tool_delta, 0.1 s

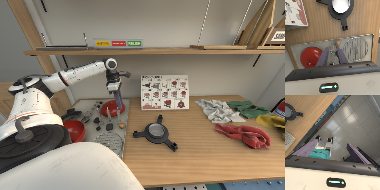R 308 123 -43, 0 100 0, 64 0 -77, 128. L -140 358 491, 9 100 1, 5 0 -100, 34. Base. Head 50 30. Camera 1381, 0 50 87, 100 0 0

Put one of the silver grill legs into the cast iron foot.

R500500500 L481493488499491500500 B500500500
